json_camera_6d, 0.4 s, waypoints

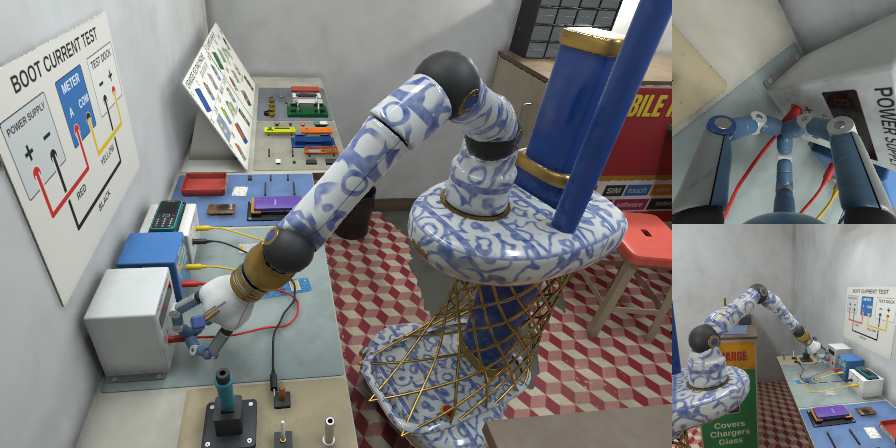R -247 188 723, -71 61 35, -41 -76 49, 1, tips 0 -10 133, 4 2 130, -8 6 133. Base. Camera 622, 5 -82 -56
{"arm": {"position": [-0.247, 0.188, 0.723], "rotation": [-0.564, -0.209, -0.799, -0.415, -0.765, 0.493], "gripper": 0.001, "thumb": [0.000, -0.010, 0.133], "index": [0.004, 0.002, 0.130], "middle": [-0.008, 0.006, 0.133]}, "base": [0.000, 0.000, 0.000]}

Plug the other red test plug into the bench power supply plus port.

{"arm": {"position": [-0.246, 0.188, 0.725], "rotation": [-0.566, -0.210, -0.797, -0.411, -0.766, 0.494], "gripper": 0.000, "thumb": [0.000, -0.008, 0.130], "index": [0.006, 0.003, 0.128], "middle": [-0.004, 0.002, 0.128]}, "base": [0.000, 0.000, 0.001]}
